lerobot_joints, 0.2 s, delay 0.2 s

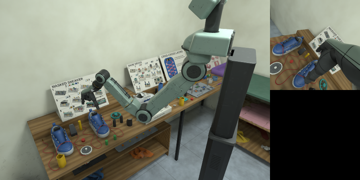R joints -13 32 104 -8 -100 9, 702 136 282, 0 0 -100, 100 0 0, 80, tips 20 -13 147, 20 121 150, 8 52 91, -13 48 80. Torso joints 702. Base. Camera -89 890 952, 44 -76 -47, -87 -49 -1
{"j1.pos": -13.2, "j2.pos": 32.0, "j3.pos": 104.1, "j4.pos": -8.0, "j5.pos": -99.7, "j6.pos": 9.2, "grip.pos": 70, "thumb_x.pos": 19.5, "thumb_y.pos": -13.0, "thumb_z.pos": 147.5, "index_x.pos": 19.9, "index_y.pos": 120.7, "index_z.pos": 149.8, "middle_x.pos": 7.6, "middle_y.pos": 52.0, "middle_z.pos": 91.2, "ring_x.pos": -13.2, "ring_y.pos": 48.4, "ring_z.pos": 80.5, "t1.pos": 701.9, "forward.pos": 0.0, "left.pos": 0.0, "turn_left.pos": 0.0}

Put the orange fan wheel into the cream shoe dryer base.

{"j1.pos": -9.0, "j2.pos": 28.1, "j3.pos": 111.5, "j4.pos": -11.7, "j5.pos": -103.8, "j6.pos": 12.5, "grip.pos": 54, "thumb_x.pos": 19.7, "thumb_y.pos": 1.0, "thumb_z.pos": 148.4, "index_x.pos": 19.9, "index_y.pos": 107.0, "index_z.pos": 150.1, "middle_x.pos": 7.8, "middle_y.pos": 52.0, "middle_z.pos": 89.3, "ring_x.pos": -13.0, "ring_y.pos": 48.3, "ring_z.pos": 80.8, "t1.pos": 701.9, "forward.pos": 0.0, "left.pos": 0.0, "turn_left.pos": 0.0}
